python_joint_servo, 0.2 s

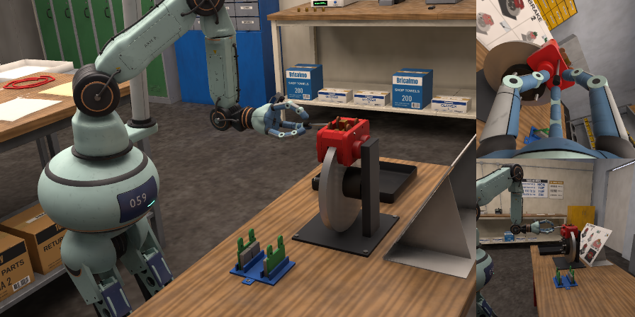R joints -50 46 130 50 -94 57, 447 273 272, 100 0 0, 0 -86 50, 25, tips 0 -20 146, 18 10 146, -18 10 146. Torso joints 300. Base. Camera 1156 -986 749, -56 75 -36, 82 56 -10
arm.servo_j([-0.880, 0.806, 2.276, 0.878, -1.635, 0.998])
arm.gripper.move(0.025)
arm.move_thumb(0.000, -0.020, 0.146)
arm.move_index(0.018, 0.010, 0.146)
arm.move_middle(-0.018, 0.010, 0.146)
torso.move(0.300)
base.move(0.000, 0.000, 0.000)

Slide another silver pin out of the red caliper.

arm.servo_j([-0.897, 0.806, 2.290, 0.896, -1.645, 1.008])
arm.move_index(0.019, 0.011, 0.146)
arm.move_middle(-0.018, 0.010, 0.147)
